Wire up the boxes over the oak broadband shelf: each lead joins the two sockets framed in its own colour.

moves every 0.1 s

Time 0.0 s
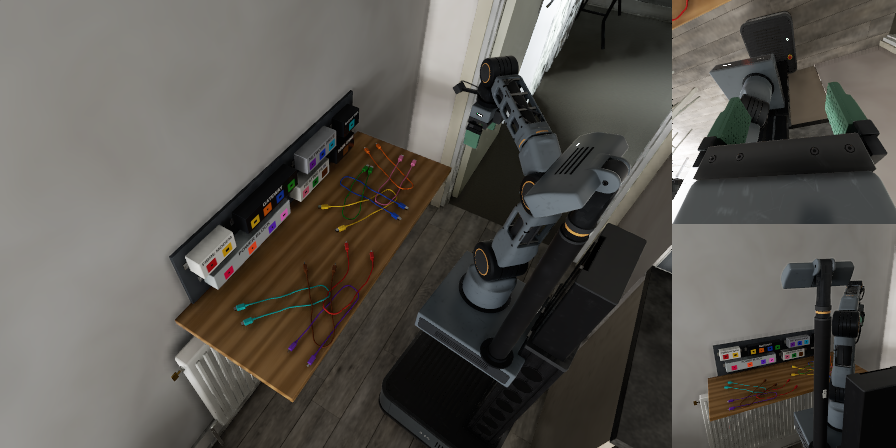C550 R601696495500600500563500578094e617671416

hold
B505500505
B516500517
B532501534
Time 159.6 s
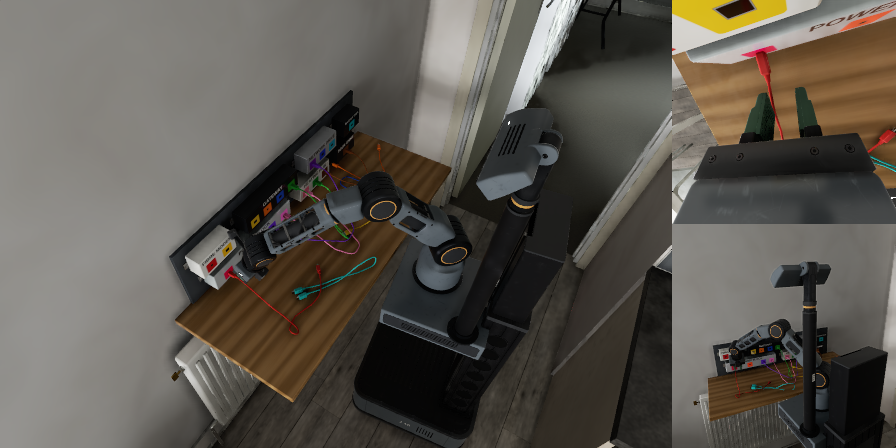C550 R436775433466591525561501579029e528692434

R548506516500518499500
R549508518500519499500
R549508518500519500500
R549508518500519500500
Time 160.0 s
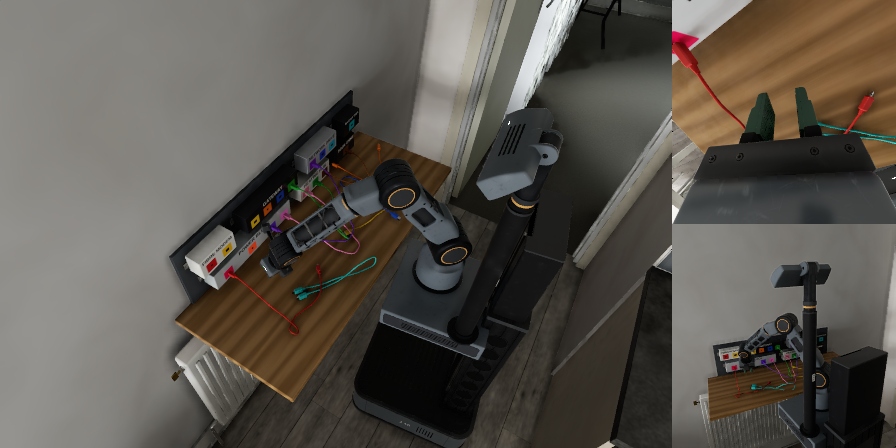C550 R456778440474591533579501561029e538684436

R549508518500519500500
R549509518500519500500
R546508516500518500500
R541507514501516499500
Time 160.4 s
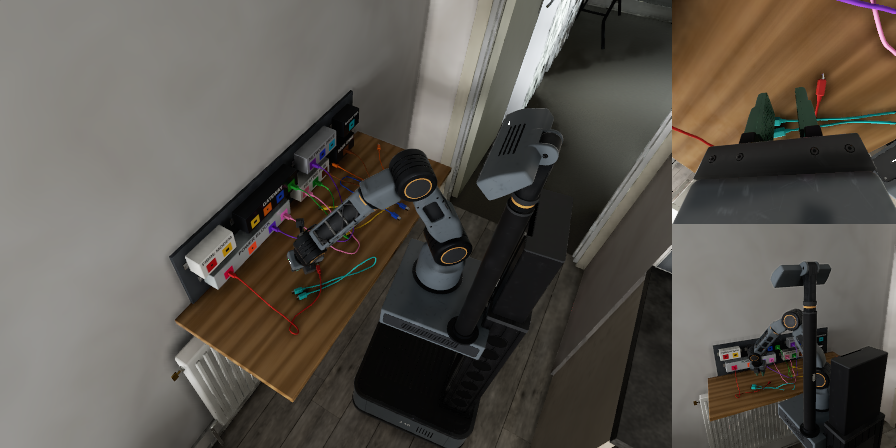C550 R474781446482591538591501541029e547679438

R533507511501513499500
R525507508500509500500
R515505505
hold
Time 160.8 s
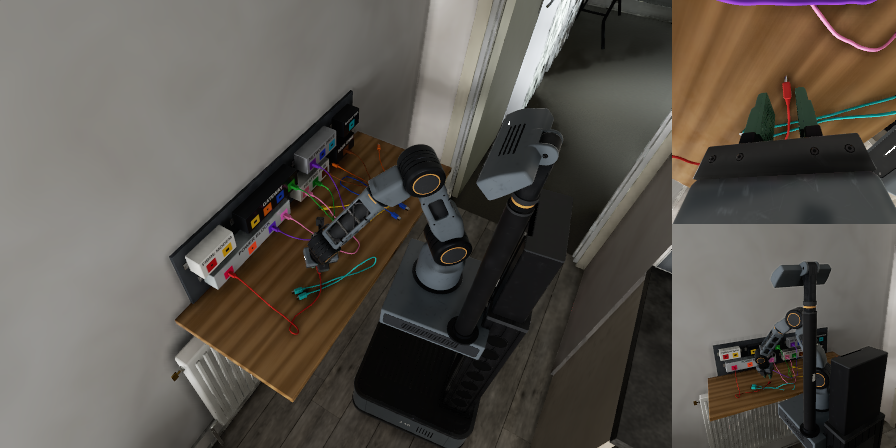C550 R487784451488591541597501526029e551677439

hold
hold
hold
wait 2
R500504499498502499494
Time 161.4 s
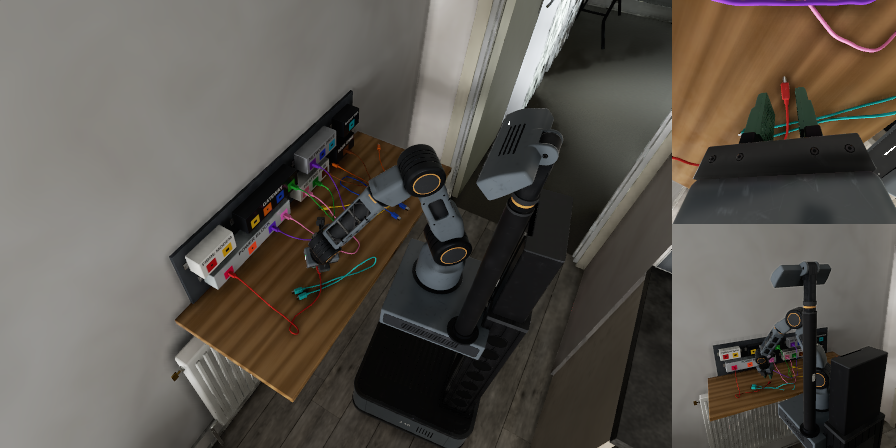C550 R487784451489591541597501525029e551677439

R500508499496503498500
R499513499494504498500
R499516498494504498500
R499518498495503499500
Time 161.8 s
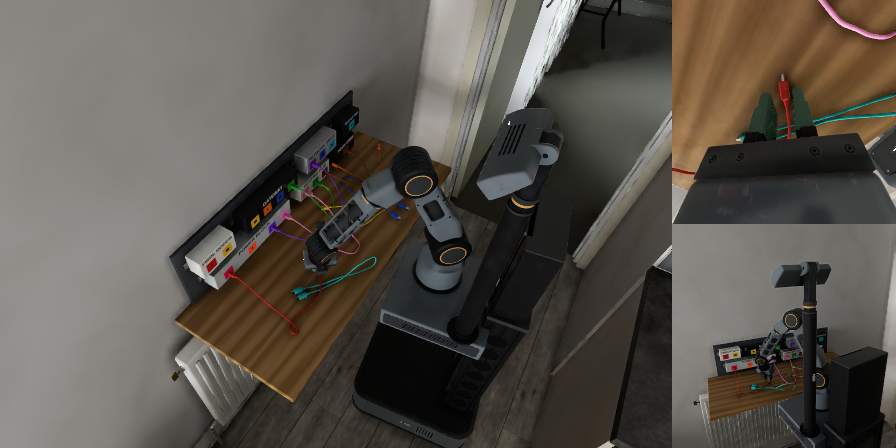C550 R487790450493594534598500520023e547678440

R500518499497502499500
R500515499
R500512499
R500508499
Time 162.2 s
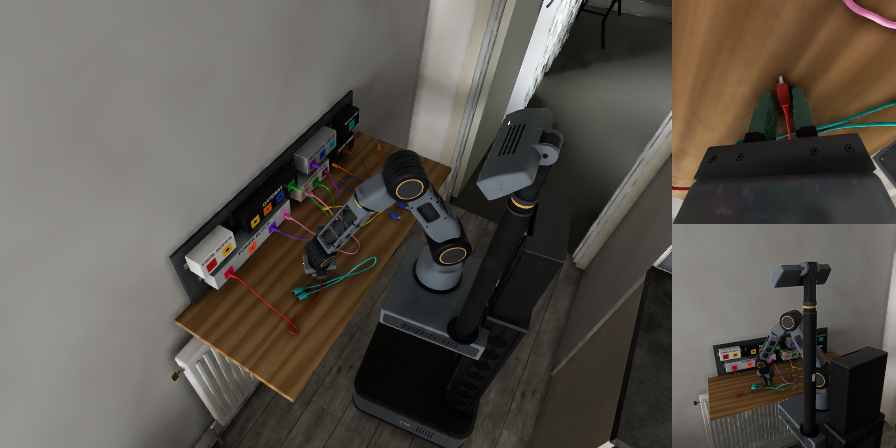C550 R487796449495594532598499519023e542681439

R500506500
hold
hold
R500500500500500500477
hold
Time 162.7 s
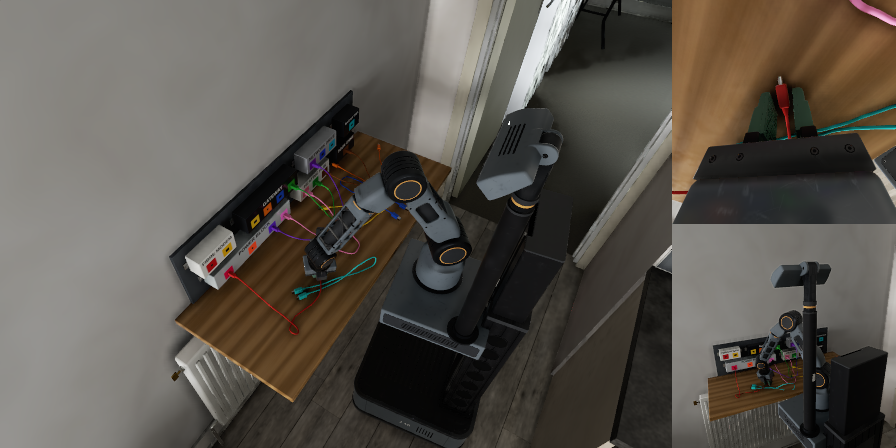C550 R487797449494594532598499519023e541682439

hold
hold
hold
hold
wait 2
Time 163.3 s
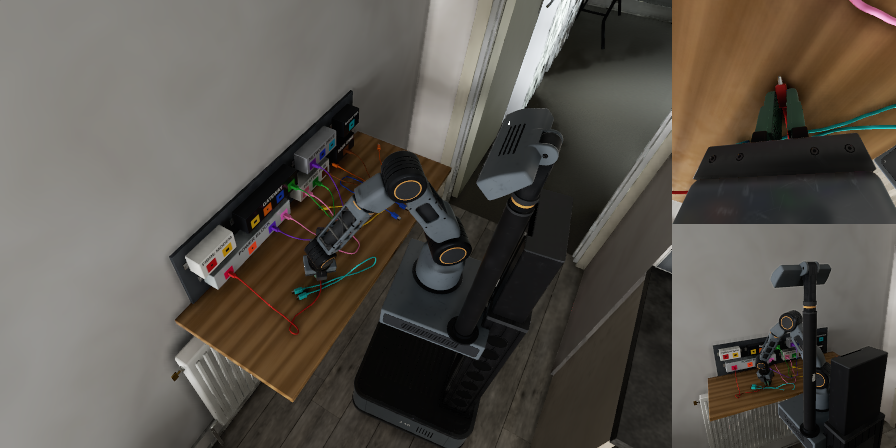C550 R487797449494594532598499519011e541682439

R500489500
R501477499500499500500
R504465491500495500500
R507462481501491500500
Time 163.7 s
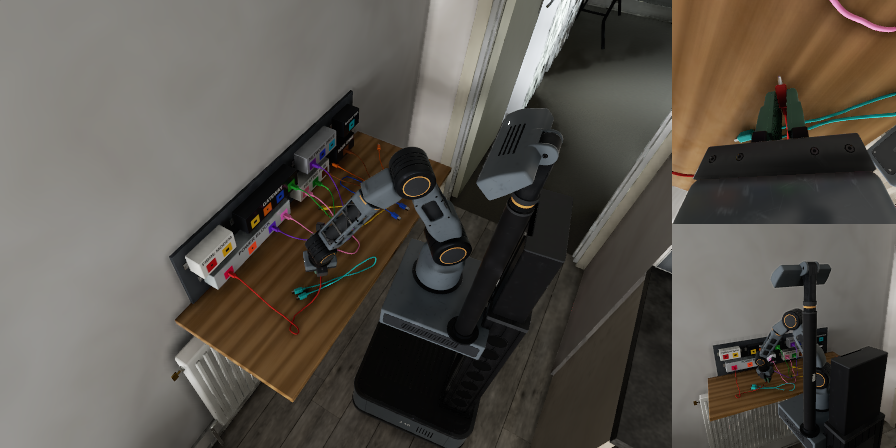C550 R487789448493594532598500521011e547678440

R509466466502488500500
R508474455502486500500
R495477453501486500500
R478476457501486501500
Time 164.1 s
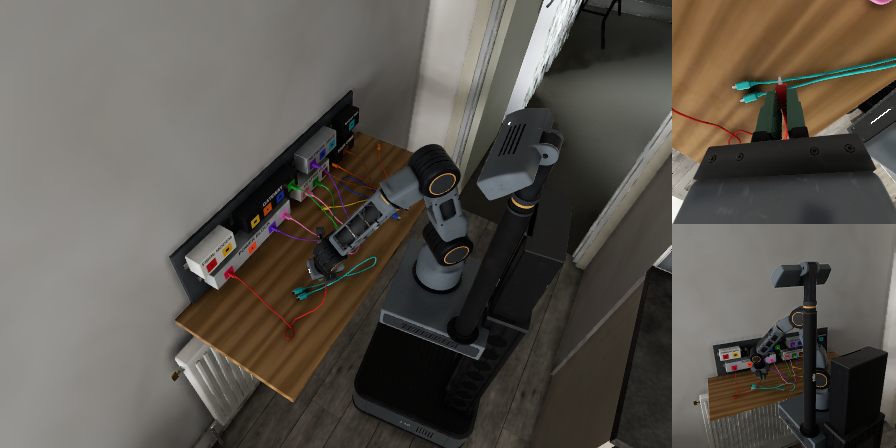C550 R489776432486593533592499539011e557674436

R462477466501486501500
R454478473502486501500
R449480482502486501500
R447482488501486501500
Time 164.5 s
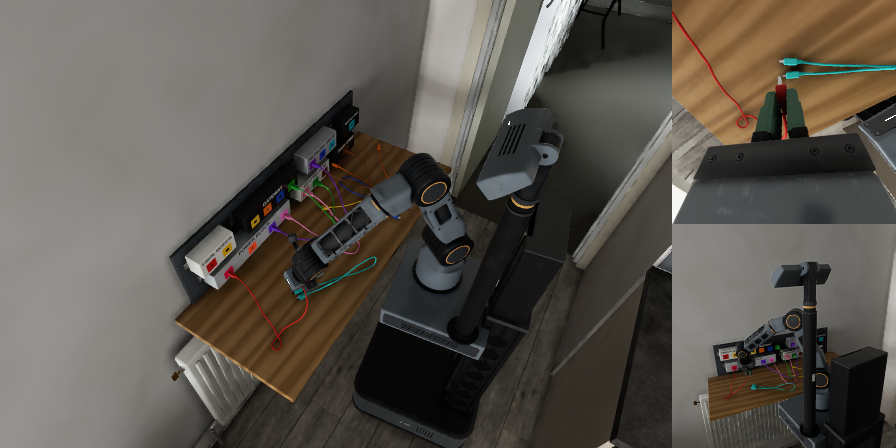C550 R471767420479593532582499557011e550678432

R445484495501486501500
R443485501501485502500
R442487505501485502500
R443489509501486502500
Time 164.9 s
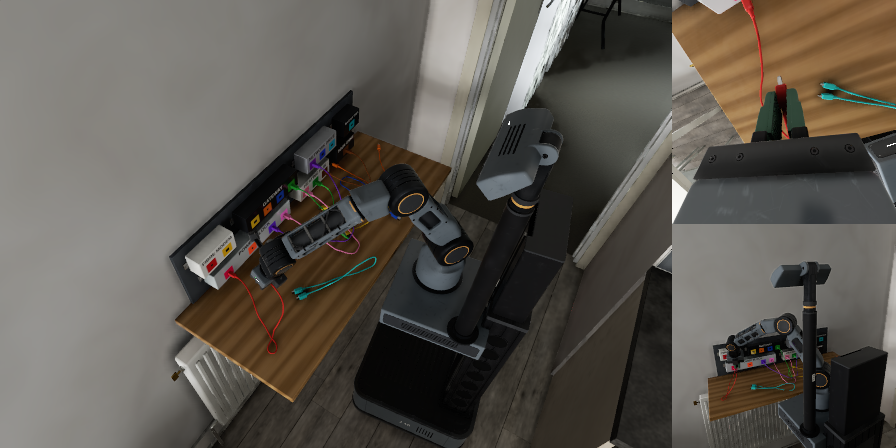C550 R448761419472592528569499573011e538685430

R447490510501487502500
R452491510501488502500
R463493509501491502500
R475495507501495502500
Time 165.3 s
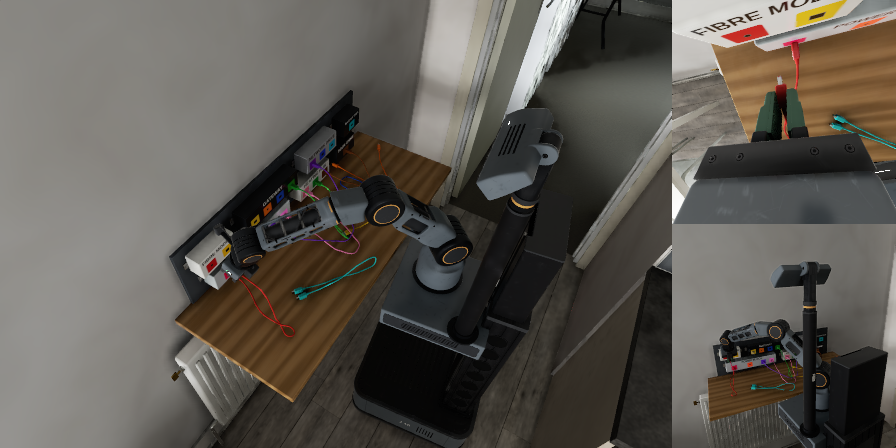C550 R429757423466591524556499583011e527694431

R487497504500498501500
hold
hold
hold
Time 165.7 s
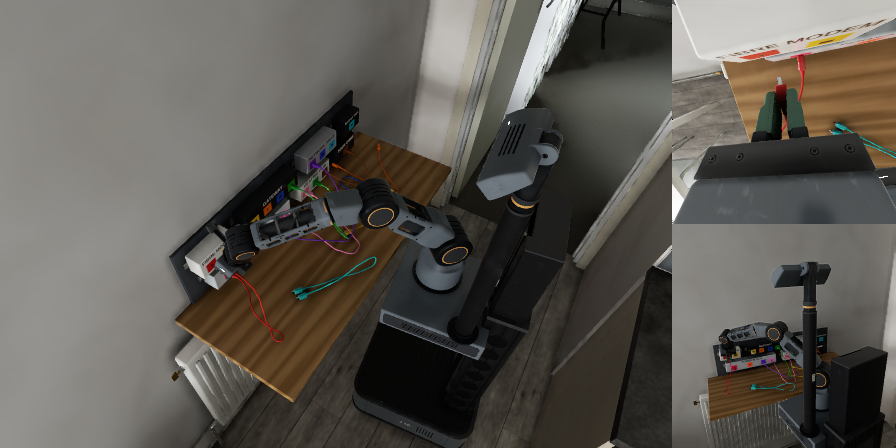C550 R425757424465591523554499584011e524696431

hold
hold
hold
hold
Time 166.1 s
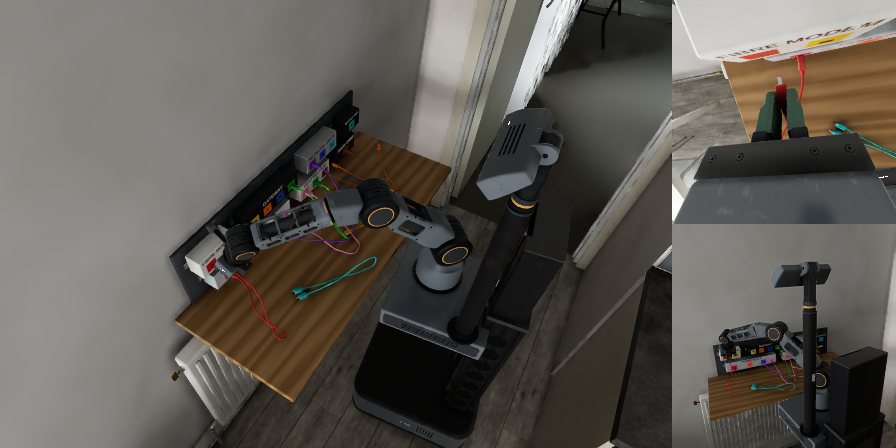C550 R425756424465591523554499584011e525696431

hold
hold
hold
hold
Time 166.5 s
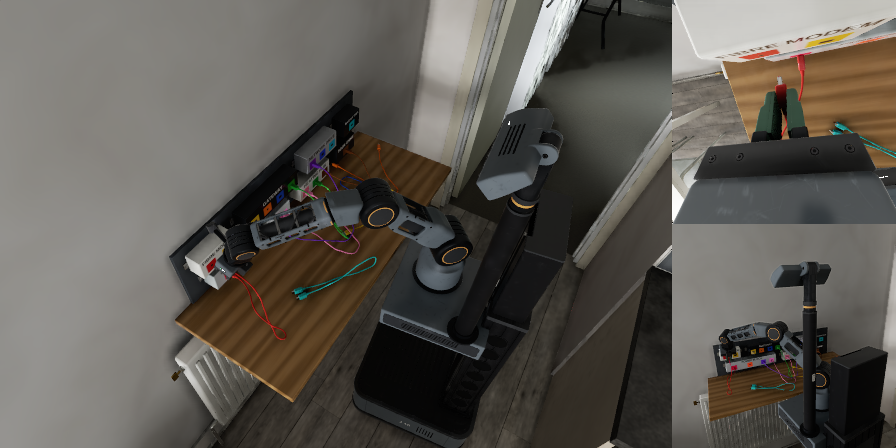C550 R425756424465591523554499584011e525696431

hold
hold
hold
hold
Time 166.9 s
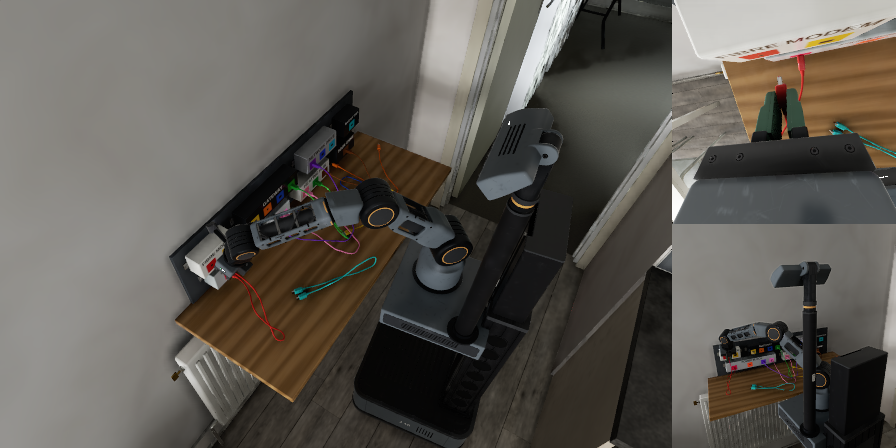C550 R425756424465591523554499584011e525696431

hold
hold
R499500500
R496501499
